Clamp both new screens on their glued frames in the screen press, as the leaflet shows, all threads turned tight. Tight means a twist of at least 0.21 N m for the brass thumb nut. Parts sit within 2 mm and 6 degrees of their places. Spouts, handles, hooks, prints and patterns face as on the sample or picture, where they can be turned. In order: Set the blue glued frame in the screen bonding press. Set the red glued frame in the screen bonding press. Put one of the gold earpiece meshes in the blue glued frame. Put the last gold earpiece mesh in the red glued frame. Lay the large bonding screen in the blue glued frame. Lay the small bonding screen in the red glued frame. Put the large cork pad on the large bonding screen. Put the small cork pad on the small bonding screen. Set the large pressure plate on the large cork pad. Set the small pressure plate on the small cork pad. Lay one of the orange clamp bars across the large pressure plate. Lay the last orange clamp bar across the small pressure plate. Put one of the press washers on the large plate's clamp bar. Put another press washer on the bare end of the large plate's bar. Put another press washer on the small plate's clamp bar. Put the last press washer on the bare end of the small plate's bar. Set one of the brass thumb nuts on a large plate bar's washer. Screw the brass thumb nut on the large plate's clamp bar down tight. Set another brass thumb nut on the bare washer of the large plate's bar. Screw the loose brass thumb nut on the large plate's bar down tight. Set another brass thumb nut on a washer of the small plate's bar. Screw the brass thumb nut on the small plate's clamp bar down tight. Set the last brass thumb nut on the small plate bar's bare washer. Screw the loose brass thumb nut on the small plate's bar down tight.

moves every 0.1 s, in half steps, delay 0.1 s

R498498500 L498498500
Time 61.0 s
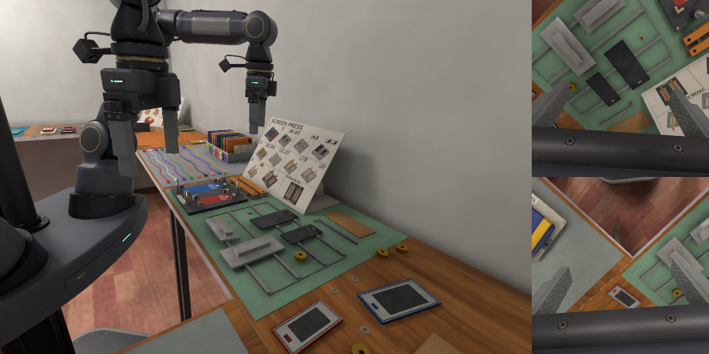C520 R460530343500600500513500599110e392462304 L497529418500600500513500599110e423467443

R498494500 L498492500
R498480500e500482500 L498480500e502482500
R498462500e500464500 L498462498e500464500
R498448500e500454500 L496450498e500454500
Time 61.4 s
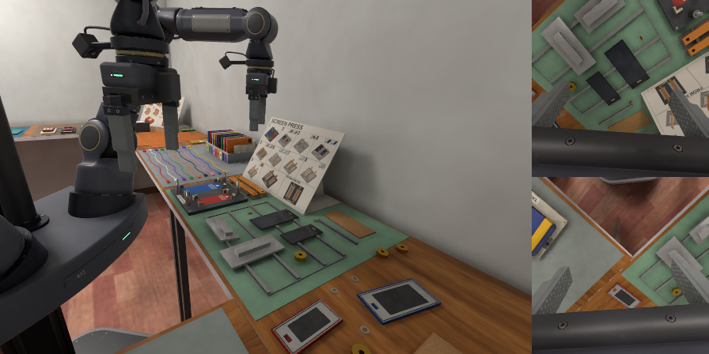C520 R460527343500600500513500599110e392461304 L497526419500600500513500599110e423466443

R496450498e500458500 L496450498e500458498
R498456498e500460500 L498454500e502460498
R498460500e502458500 L498458500e502460500
R498470500e502458502 L498470500e502458502
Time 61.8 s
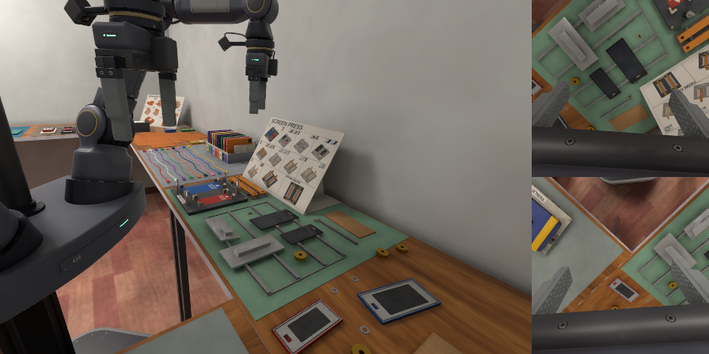C520 R460517343500600500513500599110e392452304 L497516418500600500513500599110e422456443

L498486500
hold
hold
R498496500
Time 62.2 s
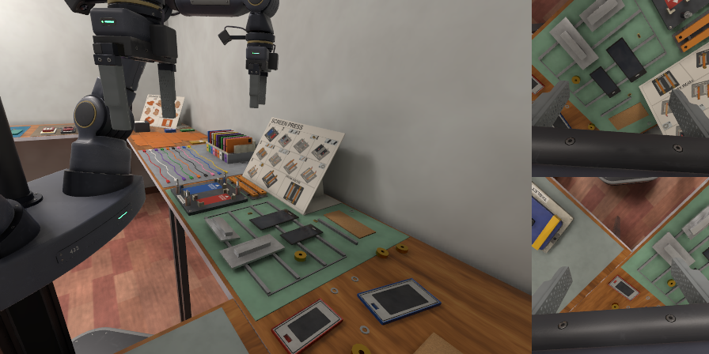C520 R460515343500600500513500599110e392446304 L497514419500600500513500599110e423451443

hold
B500500501
B501499506
B504498515
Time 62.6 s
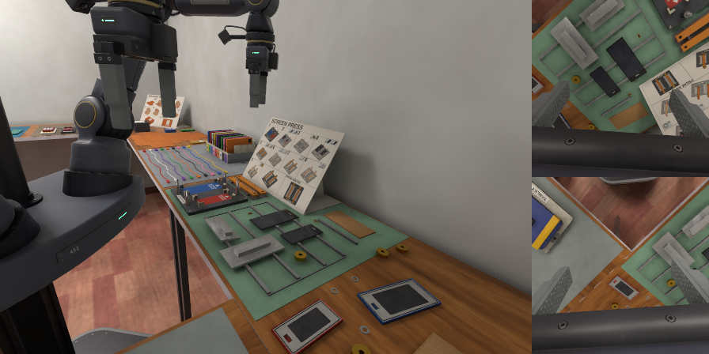C520 R460515343500600500512500599110e392446304 L497513419500600500512500599110e423451443

B507497527
B509496537
B511495546
B514494555
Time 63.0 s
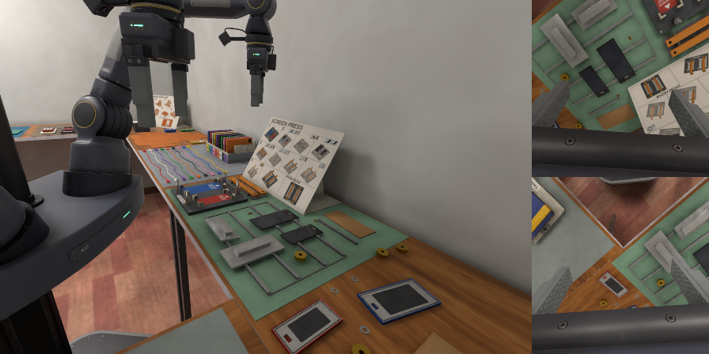C520 R465515349500600500504500600110e400446305 L496513428500600500504500600110e420451445

B515494562
B517493569
B518493575
B519493578
